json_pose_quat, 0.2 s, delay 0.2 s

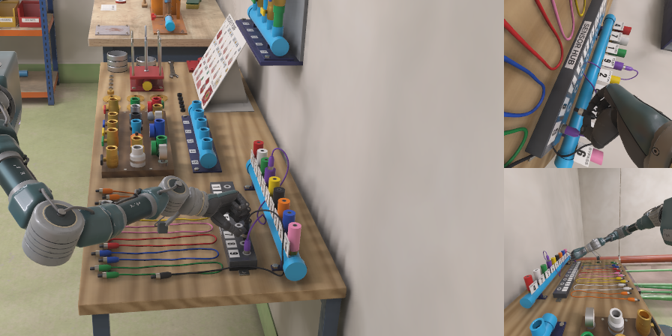R 652 -213 68, 76 -41 -50, 48 88 0, 1, tips 18 35 107, 18 58 109, 6 45 62, -10 44 56, -22 42 51. Base. Camera 369 -1564 915, 18 88 -44, 98 -18 5
{"arm": {"position": [0.652, -0.213, 0.068], "rotation": [0.483, 0.215, 0.840, -0.121], "gripper": 0.001, "thumb": [0.018, 0.035, 0.107], "index": [0.018, 0.058, 0.109], "middle": [0.006, 0.045, 0.062], "ring": [-0.010, 0.044, 0.056], "little": [-0.022, 0.042, 0.051]}, "base": [0.000, 0.000, 0.000]}

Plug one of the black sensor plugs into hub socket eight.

{"arm": {"position": [0.648, -0.213, 0.058], "gripper": 0.000, "thumb": [0.022, 0.063, 0.085], "index": [0.025, 0.030, 0.085], "middle": [0.007, 0.045, 0.062]}}
